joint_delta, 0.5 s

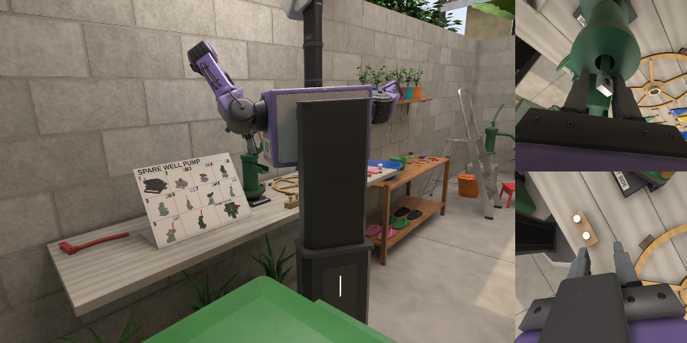R joints 107 46 54 122 -57 -46 -32, 381 -57 959, -11 49 -87, 98 21 0, 36. L joints 148 24 23 113 -9 -56 -68, 448 152 1054, -8 -24 -97, 95 -32 0, 34. Torso joints 821. Base. Camera -929 364 1282, 96 -16 -23, -17 -98 -5

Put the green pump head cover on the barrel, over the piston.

L491505505494500487486518 B500500500
